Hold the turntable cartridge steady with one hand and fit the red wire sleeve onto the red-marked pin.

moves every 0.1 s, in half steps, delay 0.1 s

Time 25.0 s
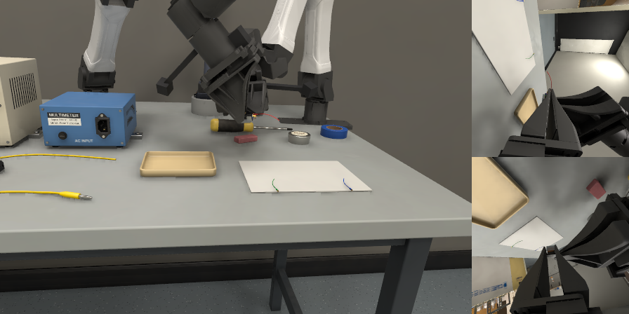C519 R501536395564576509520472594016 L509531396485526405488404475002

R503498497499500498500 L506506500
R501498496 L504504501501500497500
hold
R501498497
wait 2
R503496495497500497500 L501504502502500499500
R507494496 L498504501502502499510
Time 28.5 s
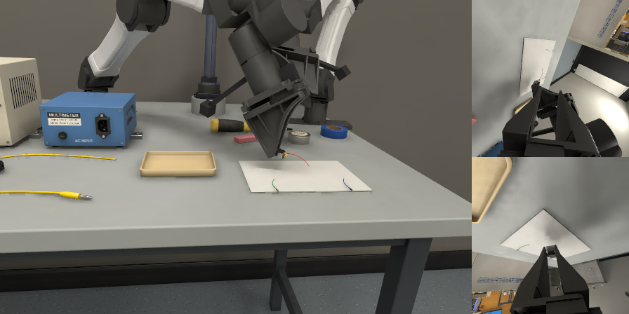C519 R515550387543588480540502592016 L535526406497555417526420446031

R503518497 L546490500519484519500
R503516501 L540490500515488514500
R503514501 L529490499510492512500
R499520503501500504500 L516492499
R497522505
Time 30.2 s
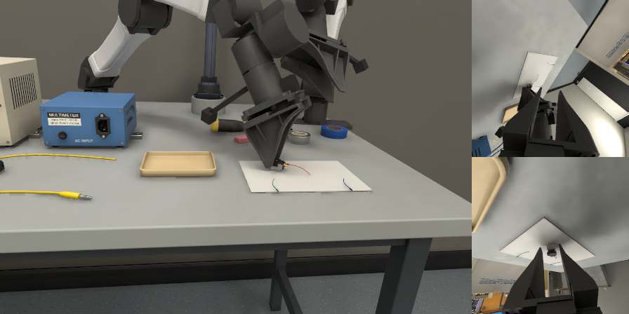C519 R514552386541589479541503591031 L545524406498566425541432439031

R479430521
R475430527
R472448526
R476466522
R485482517
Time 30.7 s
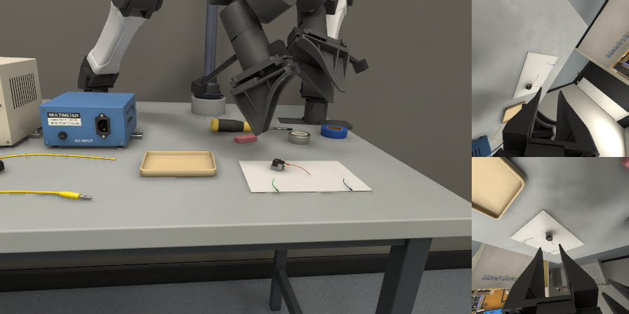C519 R509538390543588477541503591031 L545524406498566425541432439031

hold
hold
hold
hold
hold
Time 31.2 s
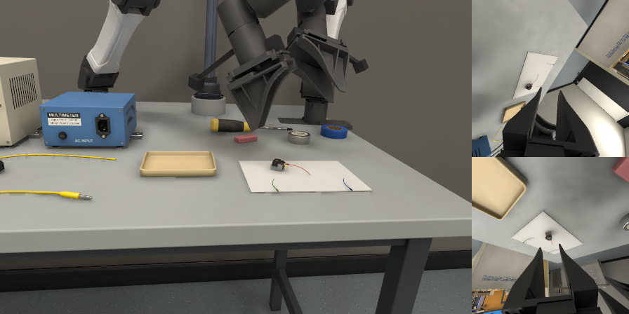C519 R507539392541589479541503591031 L545524406498566425541432439031

hold
hold
hold
hold
hold
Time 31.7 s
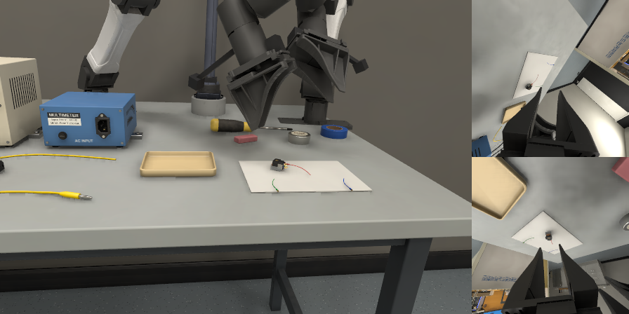C519 R507539392541589479541503591031 L545524406498566425541432439031

done
